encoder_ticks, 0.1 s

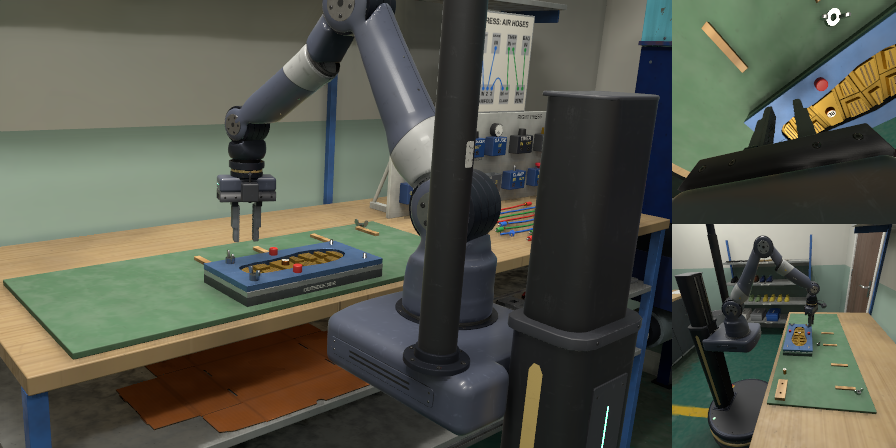R joints -12 39 86 0 55 32, 515 99 99, 0 1 -100, -35 -94 0, 28. Torso joints 522. Base. Camera -616 796 457, 75 -62 -24, -63 -78 4
1911,2492,3024,2053,2676,2417,28,522,0,0,2048

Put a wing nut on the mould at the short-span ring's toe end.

1968,2505,3002,2052,2687,2105,28,522,0,0,2048
